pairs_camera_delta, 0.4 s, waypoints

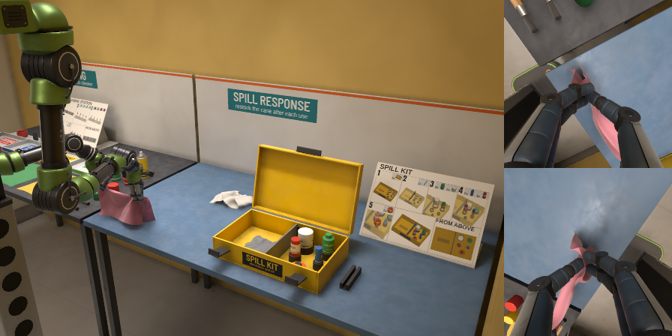R -450 120 1792, 9 87 48, -2 48 -88, 0, tips 0 -13 145, 12 1 145, -12 3 147. L -637 76 1904, 9 87 48, 89 -28 35, 0, tips 0 5 144, 12 0 145, -12 -6 147. Base. Camera 1736, -1 -93 -38

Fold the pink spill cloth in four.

R: position x=+20 y=+22 z=+52 rotation rx=-2.9 ry=+0.7 rz=+2.7 grip=+1 thumb thumb_x=+0 thumb_y=+22 thumb_z=-11 index index_x=+0 index_y=-14 index_z=-7 middle middle_x=+0 middle_y=-18 middle_z=-10 | L: position x=+20 y=+22 z=+52 rotation rx=-3.2 ry=-2.5 rz=+1.2 grip=+1 thumb thumb_x=+0 thumb_y=-19 thumb_z=-11 index index_x=+0 index_y=+12 index_z=-7 middle middle_x=+0 middle_y=+18 middle_z=-9 | base forward=+0 left=+1 turn_left=+0.0
